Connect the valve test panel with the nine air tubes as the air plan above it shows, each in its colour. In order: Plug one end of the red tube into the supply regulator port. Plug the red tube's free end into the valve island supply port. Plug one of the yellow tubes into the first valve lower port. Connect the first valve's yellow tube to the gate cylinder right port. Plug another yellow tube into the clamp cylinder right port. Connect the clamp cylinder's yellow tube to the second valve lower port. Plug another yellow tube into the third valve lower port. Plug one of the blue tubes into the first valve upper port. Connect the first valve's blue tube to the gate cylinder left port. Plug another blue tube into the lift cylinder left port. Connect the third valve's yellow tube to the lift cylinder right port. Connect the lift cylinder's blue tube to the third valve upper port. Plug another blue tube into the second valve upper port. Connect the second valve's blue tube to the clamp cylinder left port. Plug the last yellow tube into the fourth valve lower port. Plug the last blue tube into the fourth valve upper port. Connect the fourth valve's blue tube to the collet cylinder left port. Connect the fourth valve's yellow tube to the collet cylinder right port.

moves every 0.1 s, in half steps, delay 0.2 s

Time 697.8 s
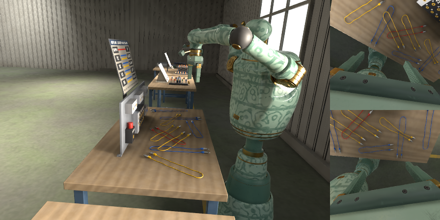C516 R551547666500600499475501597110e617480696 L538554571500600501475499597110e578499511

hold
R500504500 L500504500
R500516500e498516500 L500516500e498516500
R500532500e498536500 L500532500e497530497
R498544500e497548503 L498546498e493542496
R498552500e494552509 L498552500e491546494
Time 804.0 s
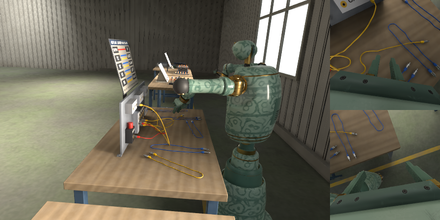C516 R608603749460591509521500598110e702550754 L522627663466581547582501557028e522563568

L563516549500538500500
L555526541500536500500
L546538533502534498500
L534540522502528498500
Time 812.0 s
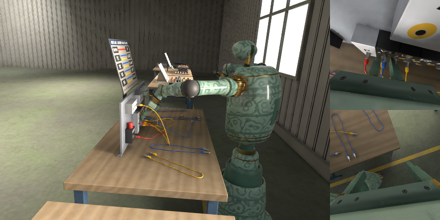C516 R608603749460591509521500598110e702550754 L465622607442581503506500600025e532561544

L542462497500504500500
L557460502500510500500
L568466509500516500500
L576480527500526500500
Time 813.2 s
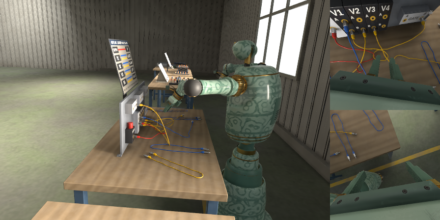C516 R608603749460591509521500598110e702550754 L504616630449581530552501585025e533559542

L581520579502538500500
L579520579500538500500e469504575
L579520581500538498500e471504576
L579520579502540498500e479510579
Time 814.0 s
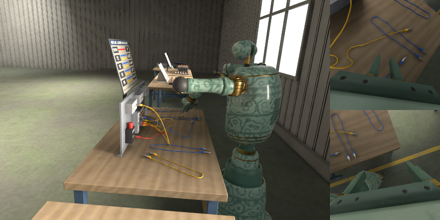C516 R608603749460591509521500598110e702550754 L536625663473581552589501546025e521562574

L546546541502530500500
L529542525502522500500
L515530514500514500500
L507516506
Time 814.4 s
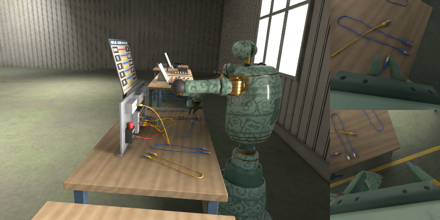C516 R608603749460591509521500598110e702550754 L551634678489580558598501518025e520569588

hold
hold
hold
hold
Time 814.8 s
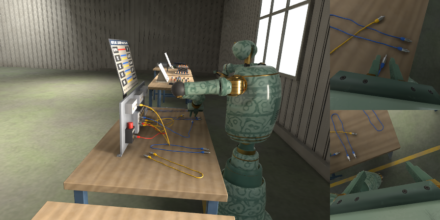C516 R608603749460591509521500598110e702550754 L554638680492580559599501512025e521571590

L500508500500508500500
L502516500500516500500
L502526500498522500500
L504534501498524500500
L504536499498518500500
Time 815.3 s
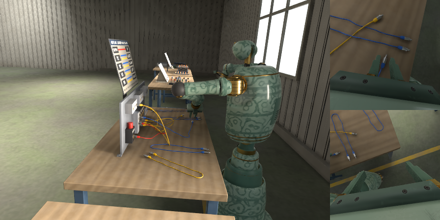C516 R608603749460591509521500598110e702550754 L554640680496581559600501506025e521572589

L502534498500508500500
L500526500500502500500
L500516498
L500508498
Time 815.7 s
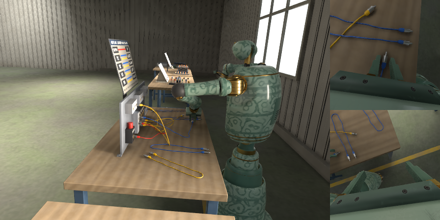C516 R608603749460591509521500598110e702550754 L554647680504581558600500493025e521574590

hold
hold
L500504498500500500475
hold
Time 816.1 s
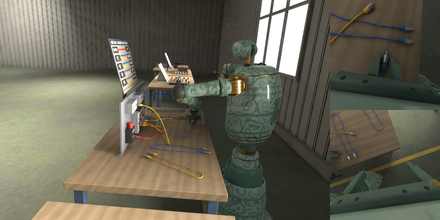C516 R608603749460591509521500598110e702550754 L554650680504581558600501493026e521576590

hold
hold
L500504500
L500496500
L498484500498498500500
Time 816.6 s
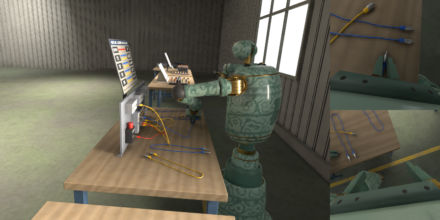C516 R608603749460591509521500598110e702550754 L554650680504581559600501493013e521576589

L492468498498494500500e494468499
L483458494500490500500
L470460489500480500500
L455464488500470502500
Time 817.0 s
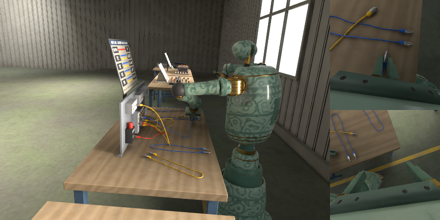C516 R608603750460591509521500598110e702550754 L553645680502581558600500496013e521573590

L446468484500466502500
L444468484500464500500
L443470481500462500500
L443472481500462500500
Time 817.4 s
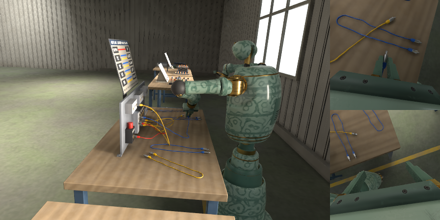C516 R608603749460591509521500598110e702550754 L544638677491581558599501515013e520568585

L443472481500462500500
L441470481500462502500e500478490
L443472481500462502500e500474498
L443472481500462500500
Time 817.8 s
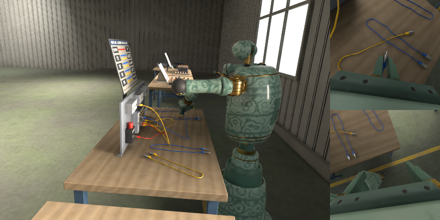C516 R608603749460591509521500598110e702550754 L530631673473581552589500546013e520565580

L442478483500462500500
L441484487498462500500
L438492493500462502500
L435500496500462502500
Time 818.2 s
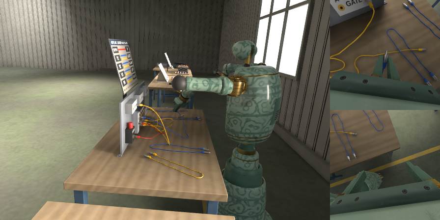C516 R608603749460591509521500598110e702550754 L517626669459581542572500570013e520561579

L437504499500462500500
L437504499500462500500
L437504499500462500500
L437504499500462502500
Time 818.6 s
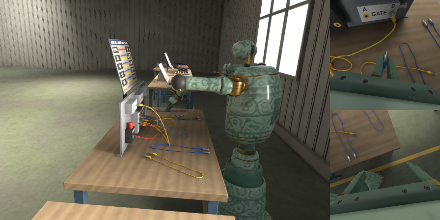C516 R608603749460591509521500598110e702550754 L503626668449581528548500587013e520560583

L437504499500462502500
L439504499500464500500
L443508498500470500500e503502533
L449510499500478502500e504504529
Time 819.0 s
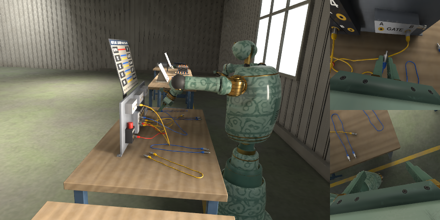C516 R608603749460591509521500598110e702550754 L490627668443581514525500597013e520561591

L463508500500488502500
L480506500502494500500
L490504500
hold
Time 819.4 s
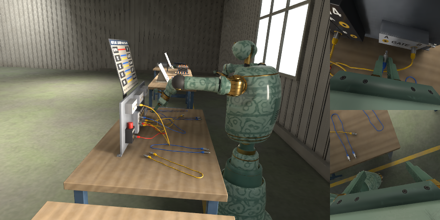C516 R608603750460591509521500598110e702550754 L479629668442581503507501600013e521562597

hold
hold
L493498494
L484500490
L478500489
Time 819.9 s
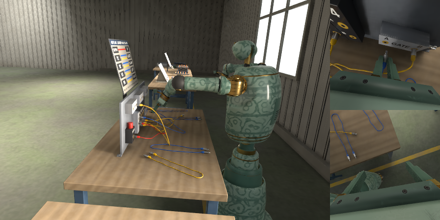C516 R608603749460591509521500598110e702550754 L478630668442581504506500600013e521563598

L475500493498498500500
L478498499
L481498502500500500500
L482498500
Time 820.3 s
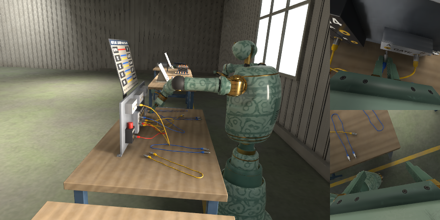C516 R608603749460591509521500598110e702550754 L473630666442581503505501600013e521564597

L482498500
L477498501502500502500
L477500501
L480500500
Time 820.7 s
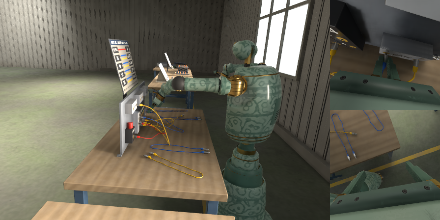C516 R608603749460591509521500598110e702550754 L470630666443582503506501600013e521564598

hold
L494498499
L500498498
L502498498500500502500
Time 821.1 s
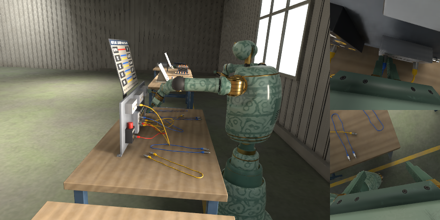C516 R609603749460591509521500598110e702550754 L468630666443582503505500600013e521565599

hold
hold
L500498498500500500512
hold
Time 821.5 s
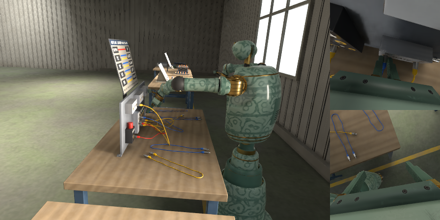C516 R608603749460591509521500598110e702550754 L468630666442581503506500600013e521565598

hold
L502500500
hold
L504496499
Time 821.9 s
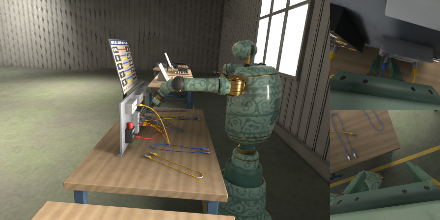C516 R608603749460591509521500598110e702550754 L468630666442581503506500600025e521565598

L513488499
L523476497
L533464497
L541462499500506500500
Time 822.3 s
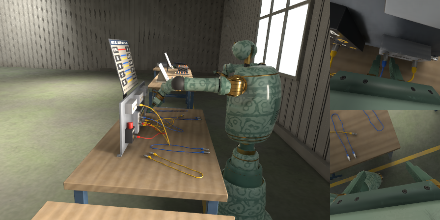C516 R608603749460591509521500598110e702550754 L470628666442581503506500600025e521564598

L543466499500516500500e499468477
L543474499500524500500e499476469
L543480501500532500500
L542488505498538500500
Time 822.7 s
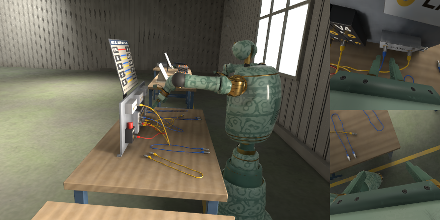C516 R608603749460591508521500598110e702550754 L479620666442581508514500599025e520558593

L541492511498538500500
L542498515500538498500
L541504517500538498503
L541506519500538498500
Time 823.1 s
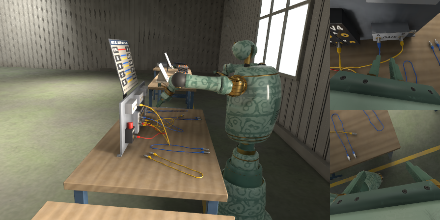C516 R608603749460591509521500598110e702550754 L487618667445581521537501593025e520557585

L540504521500538500500
L543504520500538500500
L543506520500538500500
L543506520502538500500
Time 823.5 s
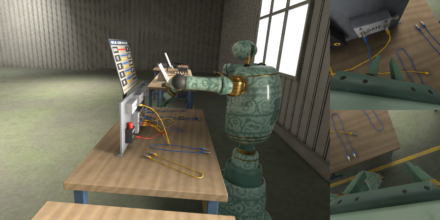C516 R608603749460591509521500598110e702550754 L497619672456582537565501576028e520559581

L543504520502538498500
L545504518500538498500
L545506518500538500500
L543506518500538500500e500500502
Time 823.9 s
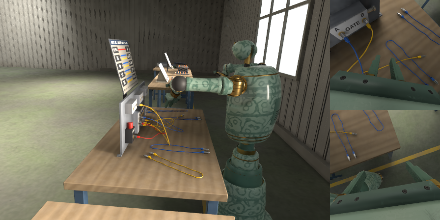C516 R608603749460591509521500598110e702550754 L507621677469581549584500554028e520561579

L543504518500538500500
L543504518500538498500
L546506516500538498500
L546506516500538500500
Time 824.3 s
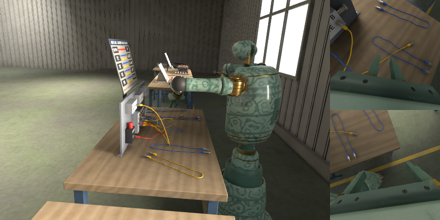C516 R608603749460591509521500598110e702550754 L516622681484582556596501527028e520562579

L544504516500538500500
L544504516500538500500
L544506516500538500500
L544506516500538500500
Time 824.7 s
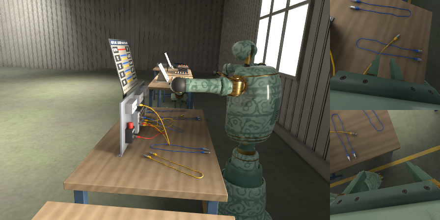C516 R608603749460591509521500598110e702550754 L526623685501582558600500498028e520563582

L544504514500538500500
L544504514500538498500
L545506512500538498500
L544506514500538500500
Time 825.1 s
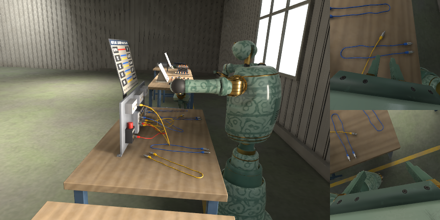C516 R608603749460591509521500598110e702550754 L536625688518582555595500469028e520566586

L542504513500538500500
L543504511500538500500
L545506512500538500500
L545506512500538500500
